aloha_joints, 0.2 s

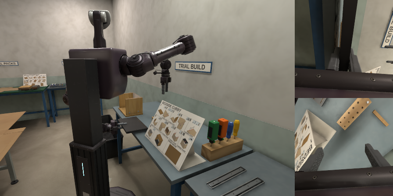R joints 132 56 -129 111 -79 19 50, 446 -292 316, 0 0 -100, 100 -1 0, 90. L joints 15 33 -105 75 63 19 -44, 338 16 23, 71 -71 -2, 1 -2 100, 16. Torso joints 829. Base. Camera -698 -578 556, 91 35 -24, 36 -93 0
[0.270, 0.571, -1.835, 1.318, 1.093, 0.336, -0.761, 0.14, 2.304, 0.973, -2.260, 1.945, -1.377, 0.340, 0.877, 0.82, 0.829, 0.000, 0.000, 0.000]

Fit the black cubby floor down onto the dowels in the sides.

[0.274, 0.580, -1.835, 1.337, 1.100, 0.342, -0.766, 0.00, 2.304, 0.974, -2.260, 1.947, -1.377, 0.339, 0.877, 0.82, 0.829, 0.000, 0.000, 0.000]
